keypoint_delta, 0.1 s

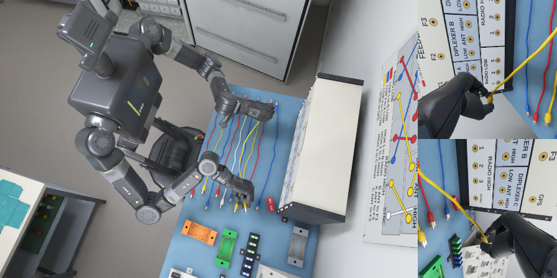R 21 985 88, 10 64 -77, 99 -4 10, 3, tips 14 34 125, 16 58 126, 6 45 64, -10 43 57, -22 42 51. L 139 989 477, 54 64 55, -73 4 68, 2, tips 13 -35 124, 16 -59 125, 7 -45 64, -10 -43 57, -22 -41 52. Base. Camera 1150, -11 93 34, 99 12 0

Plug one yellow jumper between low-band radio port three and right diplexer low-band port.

R496489517535499503525500508t502509497i501491497m500500500l501500500 L487498500523501476512501478t501492498i501508498m500500500r500500500l501500499 B500500500
